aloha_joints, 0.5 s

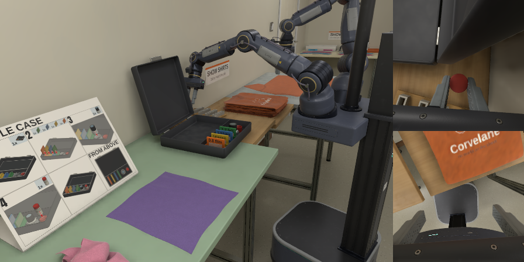R joints -44 19 -10 110 -15 64 43, 349 -49 223, 0 0 -100, 0 -100 0, 110. L joints -1 64 -21 43 -28 77 107, 633 381 98, -12 42 -90, 96 29 1, 27. Torso joints 569. Base. Camera -459 1364 514, 68 -63 -37, -69 -72 -4
[-0.014, 1.122, -0.358, 0.749, -0.488, 1.344, 1.866, 0.25, -0.765, 0.336, -0.168, 1.917, -0.260, 1.109, 0.742, 1.00, 0.569, 0.000, 0.000, 0.000]

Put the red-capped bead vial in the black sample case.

[-0.180, 0.798, -0.350, 1.309, -0.613, 1.139, 1.907, 0.00, -0.765, 0.336, -0.168, 1.917, -0.260, 1.110, 0.742, 1.00, 0.569, 0.000, 0.000, 0.000]
